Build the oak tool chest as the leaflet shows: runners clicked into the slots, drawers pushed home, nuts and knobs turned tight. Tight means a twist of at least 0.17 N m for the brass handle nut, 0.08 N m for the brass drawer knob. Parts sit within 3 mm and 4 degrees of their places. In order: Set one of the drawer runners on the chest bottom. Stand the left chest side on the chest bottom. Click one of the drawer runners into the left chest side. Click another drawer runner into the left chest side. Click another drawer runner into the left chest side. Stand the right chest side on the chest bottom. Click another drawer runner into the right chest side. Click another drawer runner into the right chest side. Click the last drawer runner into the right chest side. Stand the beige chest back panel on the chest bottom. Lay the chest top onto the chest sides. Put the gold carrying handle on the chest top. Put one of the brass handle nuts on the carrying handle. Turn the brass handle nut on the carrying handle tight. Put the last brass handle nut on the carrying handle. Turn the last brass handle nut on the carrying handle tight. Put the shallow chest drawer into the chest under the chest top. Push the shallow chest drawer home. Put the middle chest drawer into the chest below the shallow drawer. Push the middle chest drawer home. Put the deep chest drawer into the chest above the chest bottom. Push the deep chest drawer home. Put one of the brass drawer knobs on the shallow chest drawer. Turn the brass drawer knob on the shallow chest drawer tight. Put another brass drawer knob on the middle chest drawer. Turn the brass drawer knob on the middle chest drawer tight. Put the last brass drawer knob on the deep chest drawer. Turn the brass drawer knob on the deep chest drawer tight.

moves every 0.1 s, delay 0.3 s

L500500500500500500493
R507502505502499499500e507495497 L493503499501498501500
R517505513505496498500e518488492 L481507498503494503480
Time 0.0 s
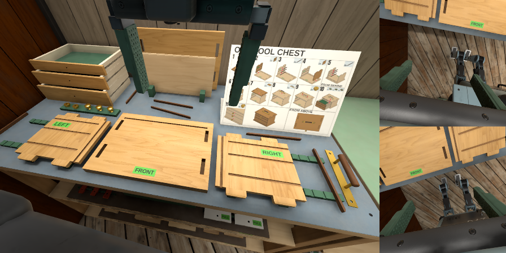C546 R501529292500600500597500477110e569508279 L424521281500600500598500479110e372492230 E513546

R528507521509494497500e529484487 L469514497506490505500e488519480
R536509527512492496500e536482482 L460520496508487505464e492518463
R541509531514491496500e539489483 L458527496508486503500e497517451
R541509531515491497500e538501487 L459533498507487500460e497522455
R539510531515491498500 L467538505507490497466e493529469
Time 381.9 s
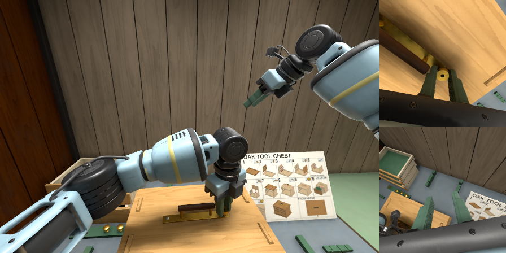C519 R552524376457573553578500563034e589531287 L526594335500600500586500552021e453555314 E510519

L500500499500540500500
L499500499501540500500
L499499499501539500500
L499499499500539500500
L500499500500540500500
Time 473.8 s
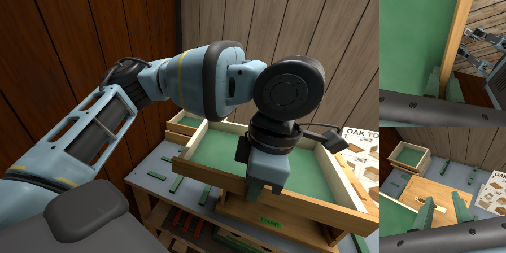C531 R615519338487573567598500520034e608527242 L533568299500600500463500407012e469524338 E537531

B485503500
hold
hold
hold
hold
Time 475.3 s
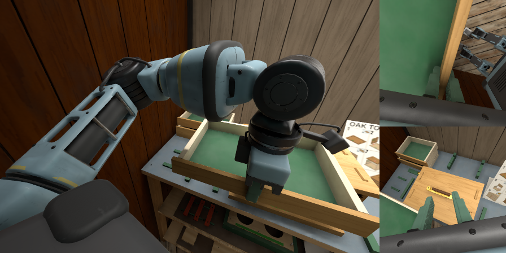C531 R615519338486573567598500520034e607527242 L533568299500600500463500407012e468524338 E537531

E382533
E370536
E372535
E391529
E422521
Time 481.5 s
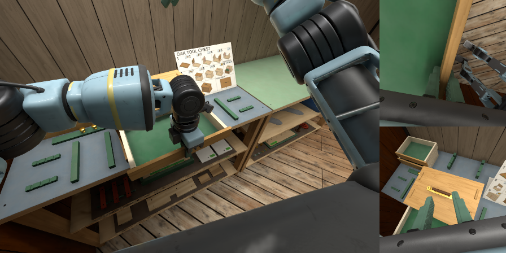C545 R487514386439573531545500589034e557521321 L497601322499600501550501413012e429537290 E486545

L483498533
L483498533
L484498530
L487498526
L490498520
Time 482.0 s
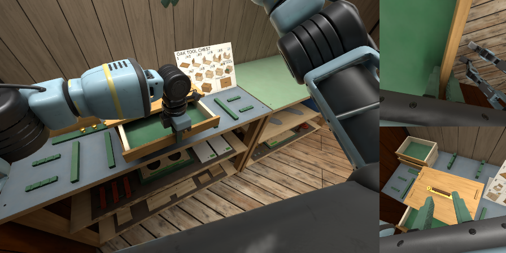C545 R487514386439573531545500589034e557521321 L489601337499600500550501414012e429540291 E486545

L495498511
L499498504
hold
hold
L500500501500501500510
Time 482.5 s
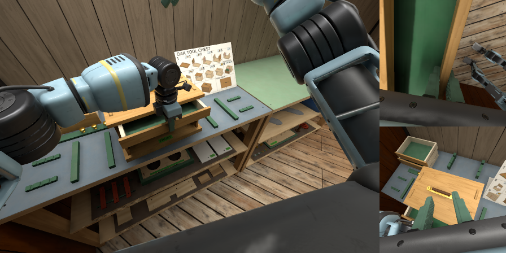C545 R487514386439573531545500589034e557521321 L482601349499600500551501414012e432542291 E486545

hold
hold
hold
hold
hold
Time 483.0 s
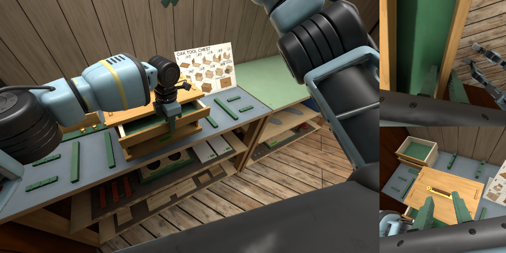C545 R487514386439573531545500589034e557521321 L482600350499600500550500414022e432542291 E486545

L499489499
L500478499501499500497
L501474497503499502500
L502477494506500503491
L504483492510500505500e491480496
R500500500 L505491490513500507489
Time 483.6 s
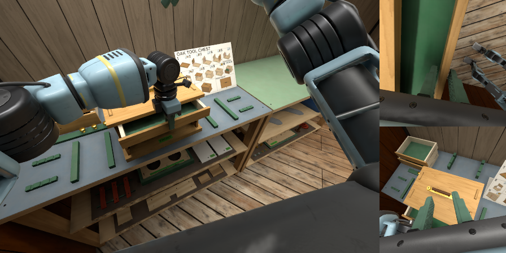C545 R487514386439573531545500589034e557521321 L482596349499600501550502414019e432539291 E486545

L505498489515501508500
L505500490515501508500
L503502494515500508500
L502505497515500507500
L501509499515500508500
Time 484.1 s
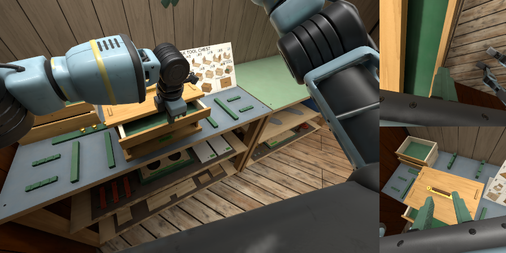C545 R487514386439573531545500589034e557521321 L484589345488597521549524416000e428530289 E486545

L499511501515500508500e510495500
L499512502514500508500
L498510504513500507500
L495509509509500505500
L491504516505500503500
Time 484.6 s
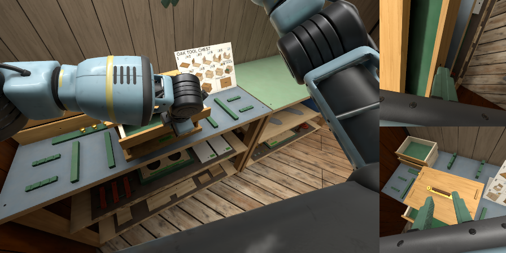C545 R487514386439573531545500589034e557521321 L485592343474584547542554427000e431527289 E486545

L488502520
L487501522501500501500
L487501523
L487501523
L489501519e498501500
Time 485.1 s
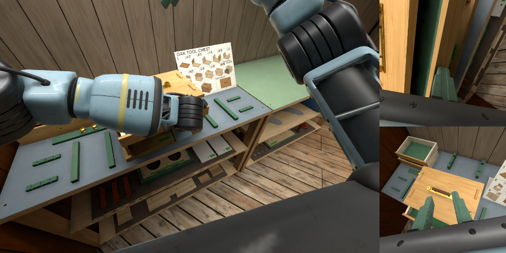C545 R486514387439573531545500589034e556522321 L481595350467574559537568436000e433529290 E486545

L492501514
L496500508
hold
hold
hold
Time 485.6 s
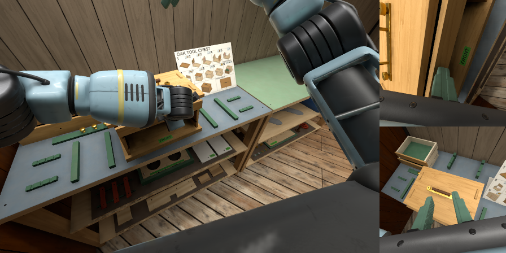C545 R486514387439573531545500589034e557522321 L476596360466573559536568436000e432530290 E486545

L499500502
L498500504
L497500506
L498500506
L498500506
L498500506
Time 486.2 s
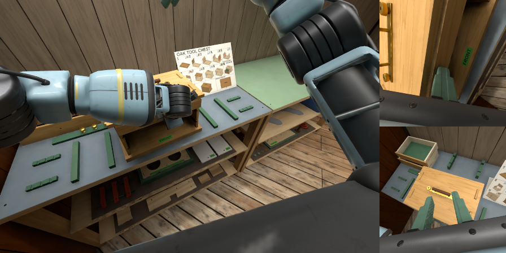C545 R486514386439573531545500589034e557521321 L475596361466573559537568436000e432530290 E486545

L497500507
L500501501500500500500
L500500501
hold
hold
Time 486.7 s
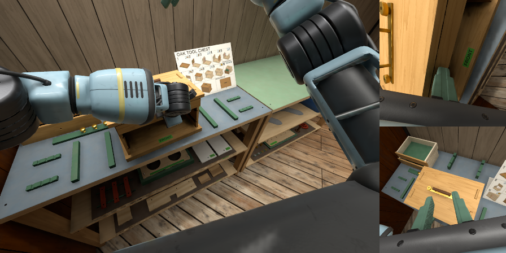C545 R486514387439573531545500589034e556522321 L474596363466574559537567436000e432531291 E486545

hold
hold
L503490494
L505480486500501499510
L495472482496503498500
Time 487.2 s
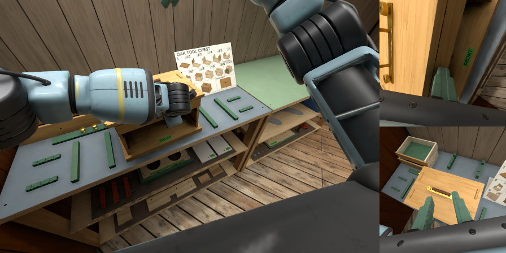C545 R486514386439573531545500589034e557521321 L474596362466574558537567436000e432531290 E486545

L481468481491504497516
L469467482490504496500e461477483
L462470484491503497506
L458476485491502497500
L456483485491502497506
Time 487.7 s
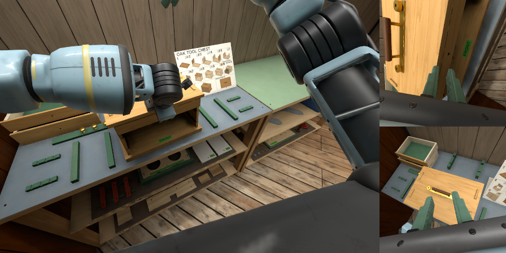C545 R486514387439573531545500589034e556522321 L470583354472579554536561429016e423524287 E486545

L452489487491502497500
L451495488491501497500e464500478
L450504490490501497500e467505479
L451510492490501497500e471509481
L452515493491501497500
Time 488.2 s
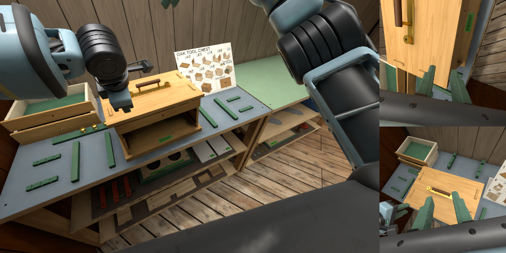C545 R486514387439573531545500589034e557522321 L446573346479589541537546419028e401518275 E486545

L453521493491501497503
L455525495490501497500
L457526496490500497500
L457527496489500497500e490514493
L458526495489500496500e493513496
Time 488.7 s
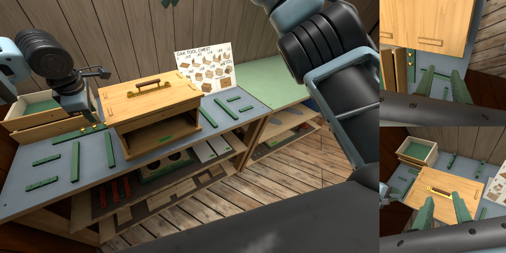C545 R487514386439573531545500589034e557522321 L420580341486596525537528411031e385524265 E486545

L465519495490500496500
L474512495491500497500
L487505497
L496501499498500500500
hold
